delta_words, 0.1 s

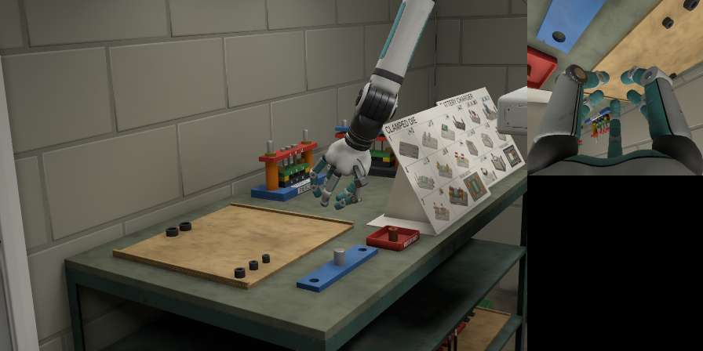R 134 403 1448, -36 87 35, -62 -50 60, 38, tips 0 -27 146, 26 -8 146, 16 22 147, -16 22 146, -25 -8 146. Base. Camera 544, -1 23 97, 100 4 0

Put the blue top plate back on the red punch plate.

R right 3 down 6 near 46 tipaway 0 close 1t500500500i500500500m500500500r500500500l500500500
